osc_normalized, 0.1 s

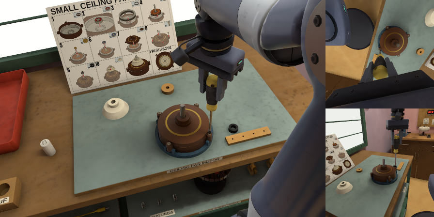R 365 -116 233, 0 -1 -100, 96 29 0, 33. Base. Camera 22 190 674, 61 -31 -73, -53 -84 -8

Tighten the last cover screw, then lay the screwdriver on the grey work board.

[0.002, 0.000, 0.049, 0.000, 0.000, 0.000, 0.56, 0.000, 0.000, 0.000]
